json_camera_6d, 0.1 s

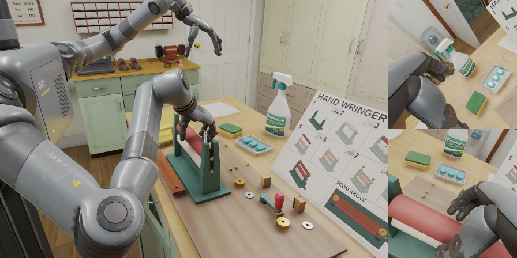R -1 19 793, -20 76 62, 90 -11 42, 52, tips 17 12 124, 27 81 125, 6 80 125, -15 79 121. L 32 -276 920, 2 91 42, -98 10 -16, 96, tips 17 13 122, 29 -106 123, 6 -107 125, -18 -107 121. Base. Camera 503, -2 -91 -42
{"right": {"position": [-0.001, 0.019, 0.793], "rotation": [-0.382, -0.642, 0.665, 0.903, -0.107, 0.415], "gripper": 0.052, "thumb": [0.017, 0.012, 0.124], "index": [0.027, 0.081, 0.125], "middle": [0.006, 0.080, 0.125], "ring": [-0.015, 0.079, 0.121]}, "left": {"position": [0.032, -0.276, 0.920], "rotation": [0.185, 0.408, -0.894, -0.983, 0.098, -0.158], "gripper": 0.096, "thumb": [0.017, 0.013, 0.122], "index": [0.029, -0.106, 0.123], "middle": [0.006, -0.107, 0.125], "ring": [-0.018, -0.107, 0.121]}, "base": [0.000, 0.000, 0.000]}

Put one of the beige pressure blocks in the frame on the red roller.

{"right": {"position": [-0.002, 0.003, 0.786], "rotation": [-0.383, -0.641, 0.665, 0.903, -0.107, 0.416], "gripper": 0.052, "thumb": [0.017, 0.012, 0.124], "index": [0.026, 0.080, 0.125], "middle": [0.006, 0.080, 0.125], "ring": [-0.016, 0.081, 0.121]}, "left": {"position": [0.032, -0.276, 0.920], "rotation": [0.185, 0.408, -0.894, -0.983, 0.098, -0.158], "gripper": 0.096, "thumb": [0.017, 0.013, 0.122], "index": [0.029, -0.106, 0.123], "middle": [0.006, -0.107, 0.125], "ring": [-0.018, -0.107, 0.121]}, "base": [0.000, 0.000, 0.000]}
